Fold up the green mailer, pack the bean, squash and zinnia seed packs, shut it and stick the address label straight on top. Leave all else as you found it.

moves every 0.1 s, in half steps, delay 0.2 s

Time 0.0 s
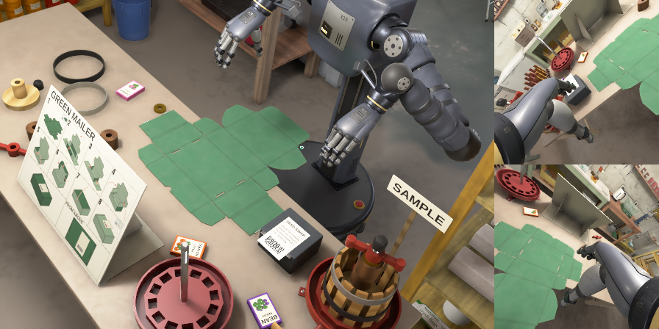C547 R518711548500600500418500443096t515488623i521606624m504606625r487607622l472604602e500681631 L584730488500600499582500557096t515512623i521394624m504394625r487393622l472396602e667731500

hold
R500494500 L500494500
R500480500e500482500 L500480500e500482500
R501464502e500464500 L500464500e500464500
R501452502e500454500 L501452502e500452500
R501448502e503452500 L501446502e500448497
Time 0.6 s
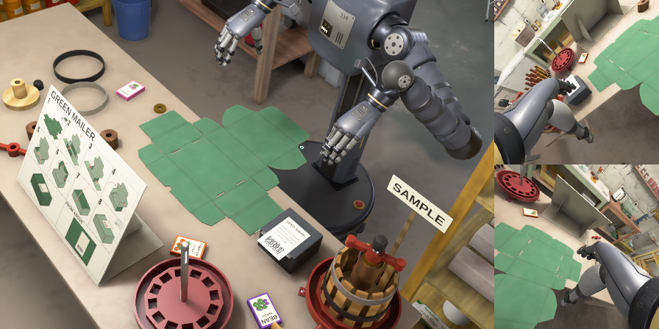C547 R518708548500600500418500443096t515488623i521606624m504606625r487607622l472604602e500679631 L584727488500600499582500557096t515512623i521394624m504394625r487393622l472396602e667729500

R500454500e502456499 L500452500e500454497
R500462500e500462500 L500462500e500462500
R500466500e498464501 L498468501e500468503
R500476500e497470500 L498476501e501476504
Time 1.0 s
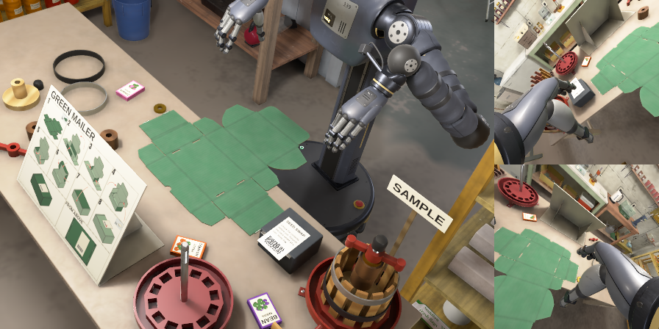C547 R518697548500600500418500443096t515488623i521606624m504606625r487607622l472604602e500669631 L584717488500600499582500557096t515512623i521394624m504394625r487393622l472396602e667719500

hold
hold
hold
hold
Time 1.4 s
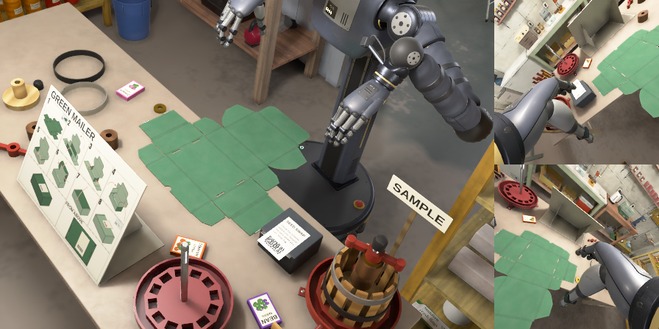C547 R519694548500600500418500443096t515488623i521606624m504606625r487607622l472604602e500663631 L584713488500600499582500557096t515512623i521394624m504394625r487393622l472396602e667713501

hold
B503500501
B513500503
B528500506
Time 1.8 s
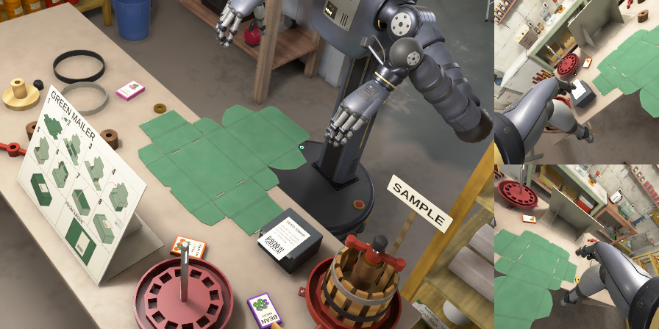C547 R518694548500600500418500443096t515488623i521606624m504606625r487607622l472604602e500663631 L584713488500600499582500557096t515512623i521394624m504394625r487393622l472396602e667714500

L494504495 B542500509
B551501511
B554501512
B551501510
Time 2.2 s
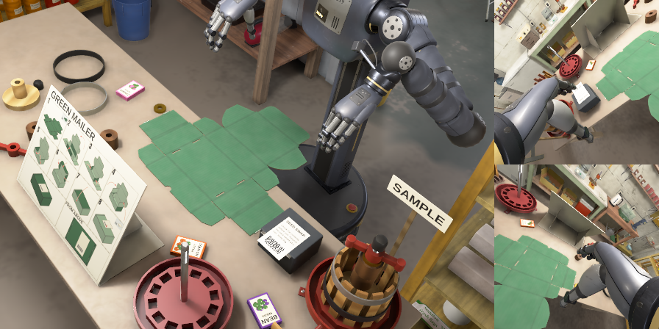C547 R509693539500600500419500442096t515488623i521606624m504606625r487607622l472604602e491663623 L576713480500600499581501559096t515512623i521394624m504394625r487393622l472396602e661714495

B541500507
B527500505
B512500503
hold
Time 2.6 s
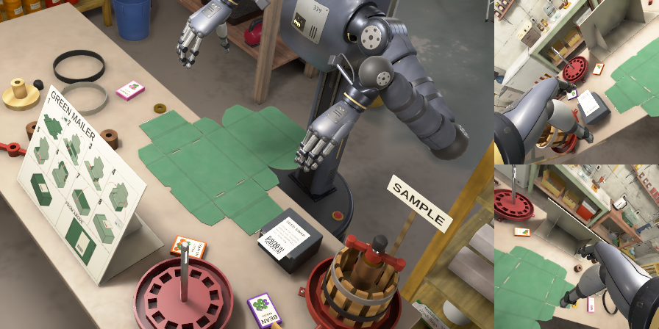C547 R494694523500600500420501439096t515488623i521606624m504606625r487607622l472604602e474663607 L563713466501600500579500561096t515512623i521394624m504394625r487393622l472396602e647714484

hold
hold
hold
hold
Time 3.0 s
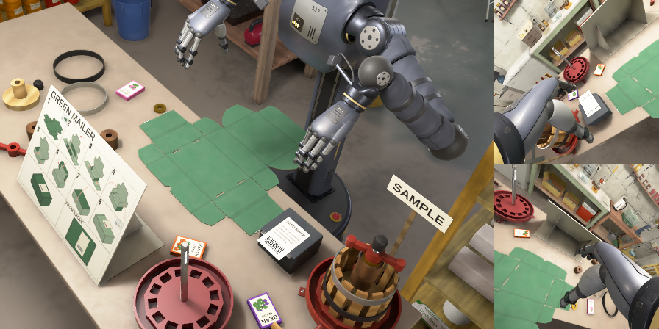C547 R495693523500600500421500439096t515488623i521606624m504606625r487607622l472604602e471663604 L563713466500600499579501561096t515512623i521394624m504394625r487393622l472396602e646714483

E492501
E470505
E446509
E434511
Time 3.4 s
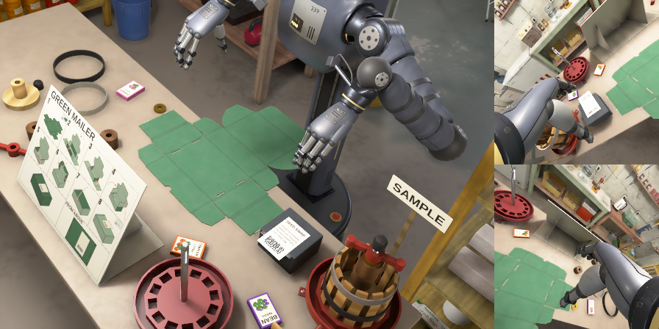C547 R494694522500600500421500439096t515488623i521606624m504606625r487607622l472604602e471663604 L563713466500600499579500561096t515512623i521394624m504394625r487393622l472396602e646714483

E445509
hold
hold
hold
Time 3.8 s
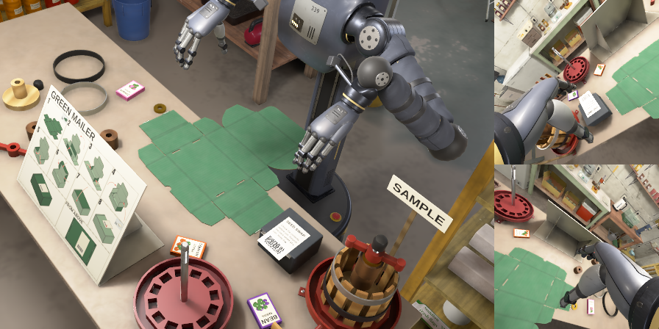C547 R494694522500600500421500439096t515488623i521606624m504606625r487607622l472604602e471663604 L563713466500600499579500561096t515512623i521394624m504394625r487393622l472396602e646714483

hold
hold
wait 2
R502500501
R506504500500500494500
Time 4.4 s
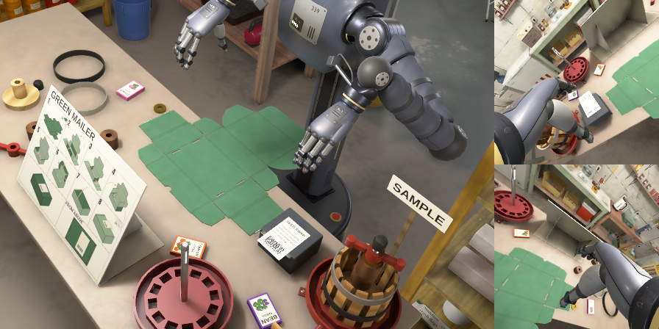C547 R494694522500600500421500439096t515488623i521606624m504606625r487607622l472604602e471663604 L563713466500600499579500561096t515512623i521394624m504394625r487393622l472396602e646714483

R515512497498498487500
R524518497497496479500e493514505
R535524499496496470500e492516506
R545528499496498462500e489524507
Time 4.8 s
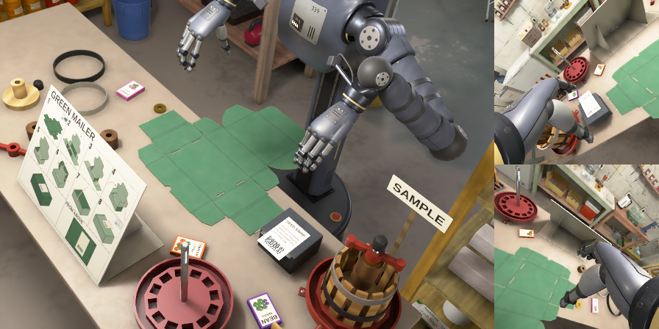C547 R497695522506600499421504438096t515488623i521606624m504606625r487607622l472604602e471665604 L563713466500600499579500561096t515512623i521394624m504394625r487393622l472396602e646714483

R557528499495498454500e486534507
R568524500496498444500e484536513
R575516504497500436500e485542511
R581506507497504426500e483550517
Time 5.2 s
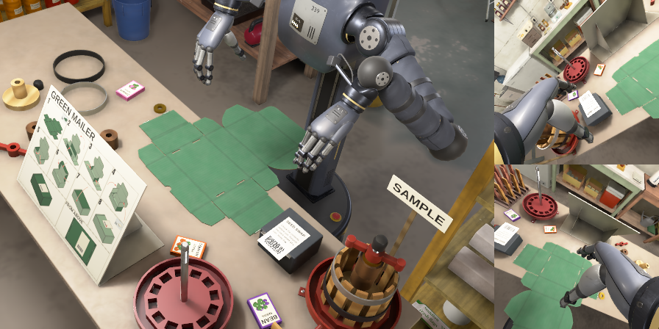C547 R509701521537593496427526436096t515488623i521606624m504606625r487607622l472604602e468670606 L563713466500600499579500561096t515512623i521394624m504394625r487393622l472396602e646714483

R584492509499508418500e483554520
R582474512502512412500e485560521
R573456513507516406500e485560527
R559438514512518400500e488564526
